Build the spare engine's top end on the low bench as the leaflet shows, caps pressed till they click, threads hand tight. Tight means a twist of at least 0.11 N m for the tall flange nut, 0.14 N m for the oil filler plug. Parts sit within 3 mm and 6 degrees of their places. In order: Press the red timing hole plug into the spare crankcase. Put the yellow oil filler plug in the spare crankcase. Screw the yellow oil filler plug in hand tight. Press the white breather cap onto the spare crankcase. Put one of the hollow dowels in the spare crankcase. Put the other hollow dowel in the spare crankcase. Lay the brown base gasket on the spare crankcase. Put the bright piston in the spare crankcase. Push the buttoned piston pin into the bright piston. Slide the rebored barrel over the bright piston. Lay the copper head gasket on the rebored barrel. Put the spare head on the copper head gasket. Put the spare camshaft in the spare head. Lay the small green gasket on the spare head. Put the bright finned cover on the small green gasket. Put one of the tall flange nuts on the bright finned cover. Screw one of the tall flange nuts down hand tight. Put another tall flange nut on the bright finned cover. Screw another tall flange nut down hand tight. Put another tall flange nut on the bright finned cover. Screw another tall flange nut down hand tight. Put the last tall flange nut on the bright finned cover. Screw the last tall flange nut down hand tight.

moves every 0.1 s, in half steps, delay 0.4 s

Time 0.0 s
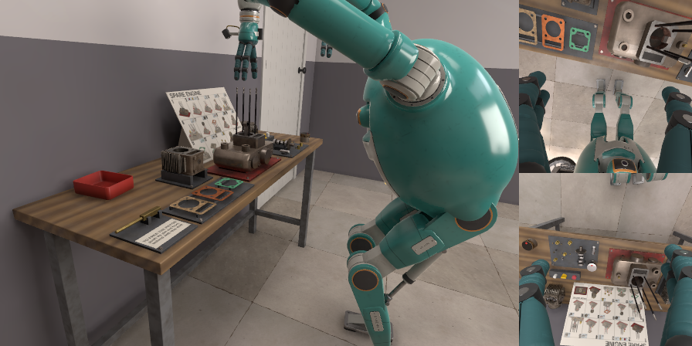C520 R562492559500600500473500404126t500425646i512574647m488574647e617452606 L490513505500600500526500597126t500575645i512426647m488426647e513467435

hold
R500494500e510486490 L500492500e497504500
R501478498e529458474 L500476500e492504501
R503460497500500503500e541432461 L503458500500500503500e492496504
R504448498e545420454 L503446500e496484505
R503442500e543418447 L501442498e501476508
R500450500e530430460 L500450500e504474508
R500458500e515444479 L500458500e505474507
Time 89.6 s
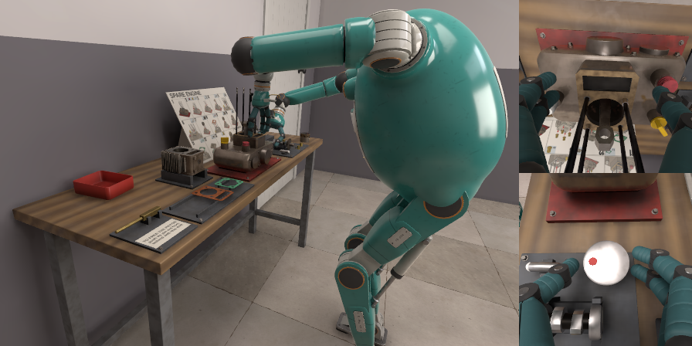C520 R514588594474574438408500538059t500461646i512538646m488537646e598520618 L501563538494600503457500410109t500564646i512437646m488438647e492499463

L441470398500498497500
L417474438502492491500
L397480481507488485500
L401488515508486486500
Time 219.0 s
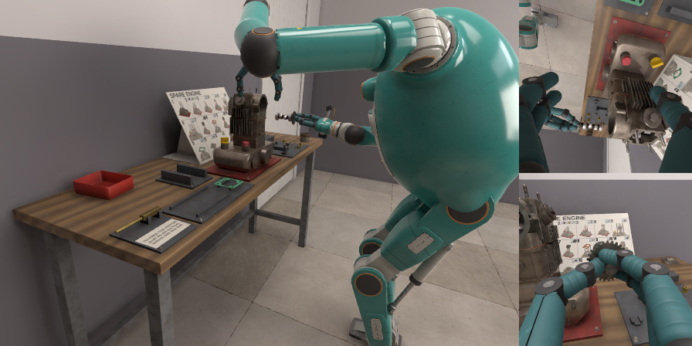C520 R540550555417486554555499583000t500492644i512501643m488514647e650567564 L500526502506597524403500526103t500561646i512440647m488440647e501498419

R471472425e448512434
R470478432e450508441
R471482443e455502451
R474486456e462498461
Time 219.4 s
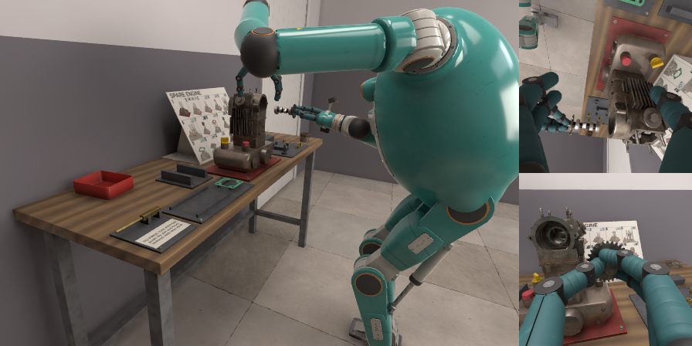C520 R537542540418486556557499582000t500492644i512501644m488514647e644571553 L500526502506597524403500526103t500561646i512440647m488440647e501498419

R475494470e470498473
R481498482e479498485
Re489498494
R498498499
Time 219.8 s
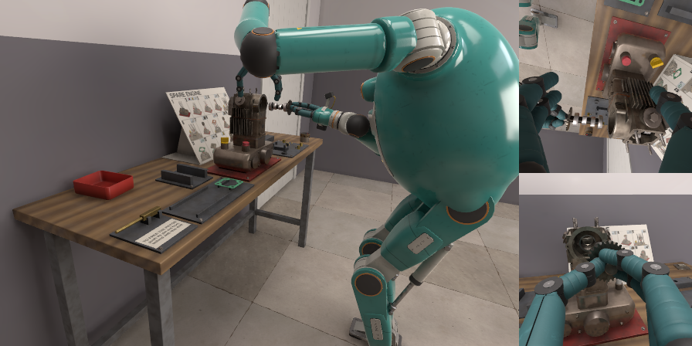C520 R530537526418485556557499582000t500492644i512501644m488514647e632573538 L500526502506597524403500526103t500561646i512440647m488440647e501498419

hold
R500500500499500502500
Rt500524485i500496498m500467480
hold
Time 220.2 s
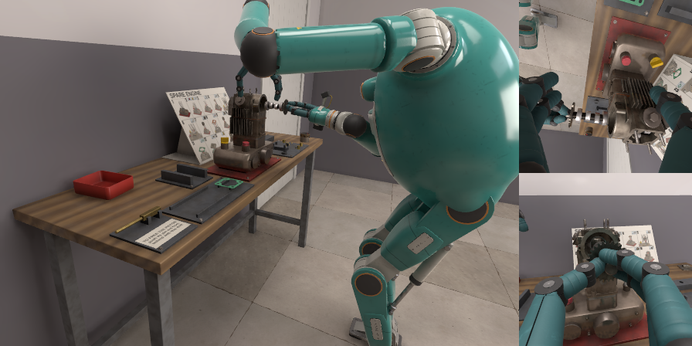C520 R528537523418485556557499582000t500492644i512501644m488514647e629573536 L500526502506597524403500526103t500561646i512440647m488440647e501498419

R495498503
R482500509503502503500
R473500511502504504500
R474500510
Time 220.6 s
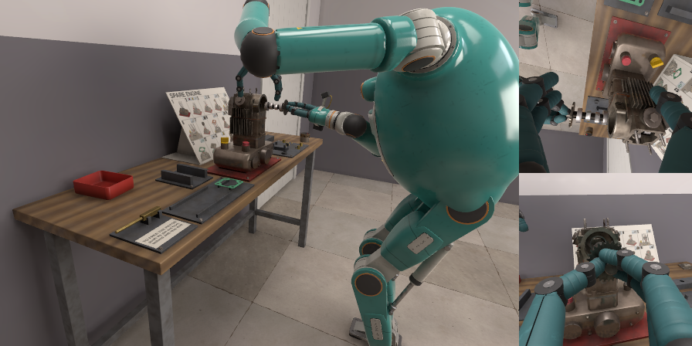C520 R528538523418486556557500582000t500492644i512501644m488514647e629573536 L500526502506597524403500526103t500561646i512440647m488440647e501498419

R480498509
R481498511
R484498507
hold
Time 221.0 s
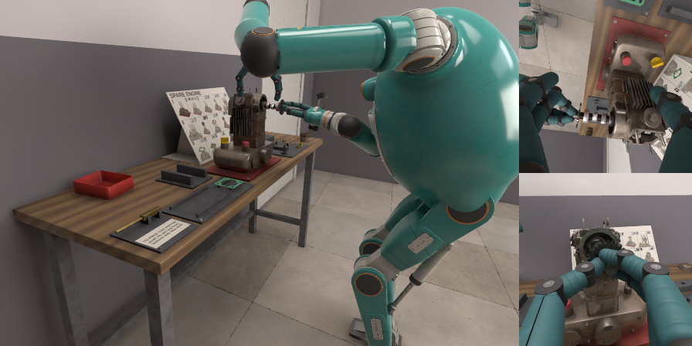C520 R524538525420484557558500581000t500492644i512501644m488514647e626572536 L500526502506597524403500526103t500561646i512440647m488440647e501498419

Ri500497499
hold
hold
hold
